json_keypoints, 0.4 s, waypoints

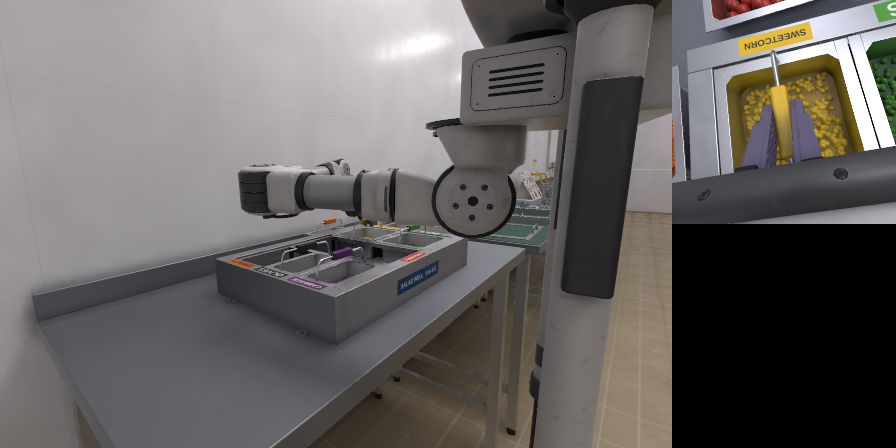R 628 -459 125, -12 -67 -74, -98 18 0, 14. Base. Camera 151 528 312, 51 -84 -17, -86 -52 -2
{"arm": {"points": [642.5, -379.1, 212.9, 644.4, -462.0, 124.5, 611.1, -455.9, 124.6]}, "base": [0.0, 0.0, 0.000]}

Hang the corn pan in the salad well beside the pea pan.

{"arm": {"points": [644.7, -381.8, 211.1, 639.8, -464.0, 123.2, 620.1, -460.4, 123.2]}}
